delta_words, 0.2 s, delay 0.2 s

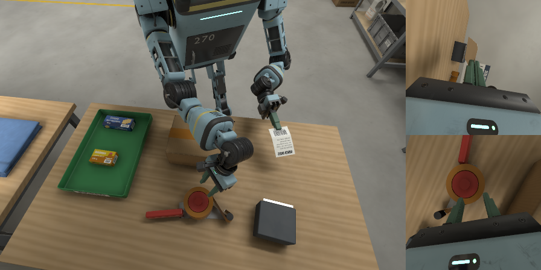R 7 664 204, -40 89 -23, -49 0 87, 44. L 286 620 425, 17 11 -98, 1 -99 -11, 0. Base. Camera 1520, -1 84 54, 100 1 0

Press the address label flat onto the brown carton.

R left 1 tipaway 0 L right 0 tipaway 0 open 1 B458445567
